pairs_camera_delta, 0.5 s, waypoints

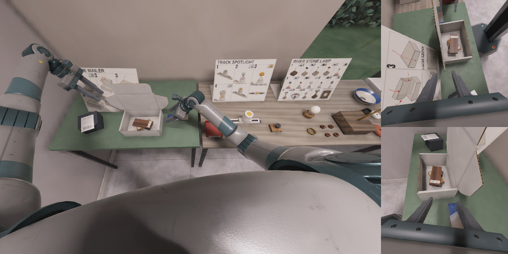R -137 -74 806, -63 22 74, 24 -85 47, 76. L -530 -182 737, 39 44 81, 2 88 -48, 47. Base. Camera 785, 0 -48 -88

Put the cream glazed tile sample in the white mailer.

R: position x=+94 y=-39 z=+52 rotation rx=-0.7 ry=-2.6 rz=-15.7 | L: position x=+0 y=+0 z=+0 | base forward=+0 left=+0 turn_left=+0.0
